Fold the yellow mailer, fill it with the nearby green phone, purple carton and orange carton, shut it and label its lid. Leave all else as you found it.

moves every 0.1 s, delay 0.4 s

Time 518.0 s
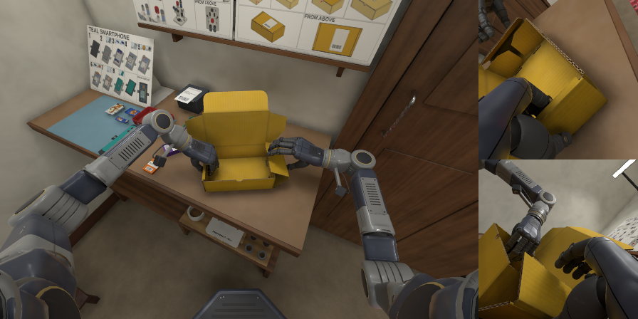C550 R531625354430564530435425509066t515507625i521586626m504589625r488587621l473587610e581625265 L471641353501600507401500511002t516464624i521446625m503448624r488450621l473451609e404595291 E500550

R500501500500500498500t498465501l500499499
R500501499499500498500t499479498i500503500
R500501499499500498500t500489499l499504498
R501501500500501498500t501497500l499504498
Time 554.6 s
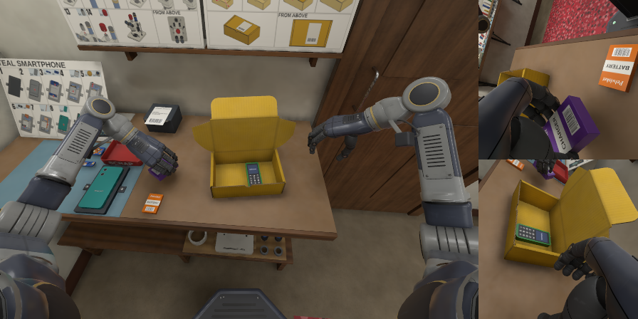C550 R561605344495600502407494535060t515509624i521584626m504584625r487585622l472587609e603601278 L437625350521594527422500562050t516489624i521424625m503424626r487426621l472427609e394592284 E500550

L545496494500482499500e507510500
L545496495500482500500
L545496495501482500500
L545496495501482499500
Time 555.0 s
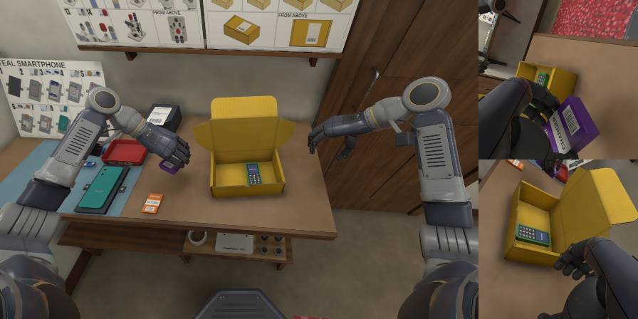C550 R561605344495600502407494535060t515509624i521584626m504584625r487585622l472587609e603601278 L453619349514594531410499544050t515489624i521424625m504424625r487426621l472427609e396597283 E500550

L545496495500482499500
L544498496500483499500e516498517
L540506502501487499500
L533514508501491500500
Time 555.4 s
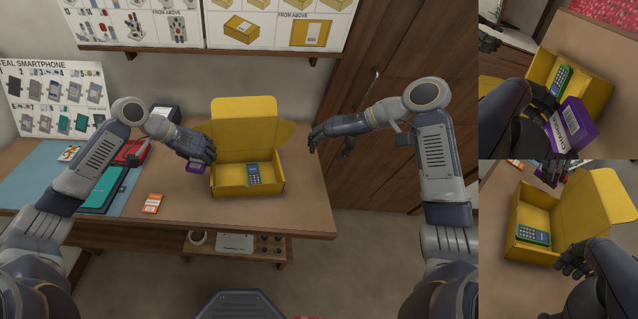C550 R561605344495600502407494535060t515509624i521584626m504584625r487585622l472587609e603601278 L473618347505594534402499517050t515488624i521424625m504424625r487426621l472427609e400599286 E500550

L519512506500495500500
hold
hold
hold
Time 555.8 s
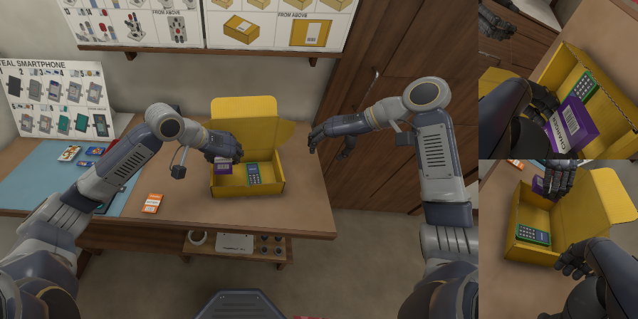C550 R561605344495600502407494535060t515509624i521584626m504584625r487585622l472587609e603601278 L491619348498594534400500495050t515488624i521424625m504424625r487426621l472427609e408599293 E500550

hold
hold
L499499500
Lt499482498i500511498
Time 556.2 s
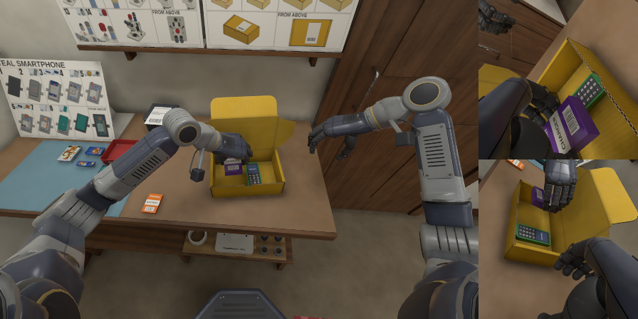C550 R561605344495600502407494535060t515509624i521584626m504584625r487585622l472587609e603601278 L494621349497594534400500492050t515488624i521424625m504424625r487426621l472427609e410600293 E500550

hold
hold
L499517500
L499535501
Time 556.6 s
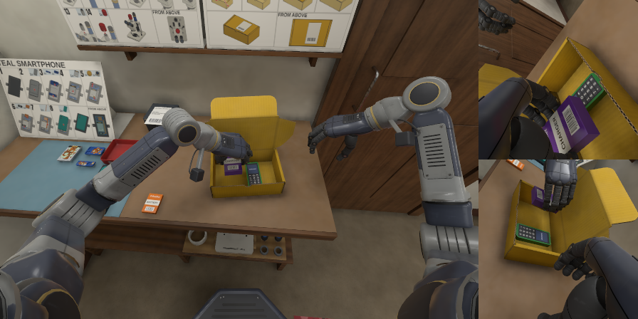C550 R561605344495600502407494535060t515509624i521584626m504584625r487585622l472587609e603601278 L494621349497594534400500492050t515489624i521424625m504424625r487426621l472427609e409600293 E500550

L499538501e502516486
L499533500e501512489
L499525499
L500516499t500486499i500507499m500504499r500502500
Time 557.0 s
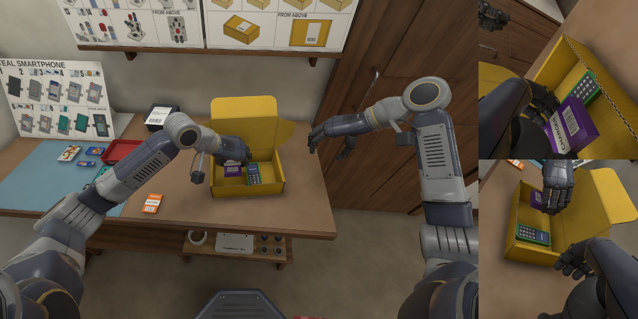C550 R561605344495600502407494535060t515509624i521584626m504584625r487585622l472587609e603601278 L494629350497594534400500492050t514489624i521424625m504424625r487426621l472427609e410604290 E500550

L499507499t500495500i500502500m500501500r500501500
Lt500501500i500499500m500499500r500499500l500499500
Lt500502500i500498500m500498500r500498500l500497500
Lt500503500i500497500m500497500r500496500l500496500
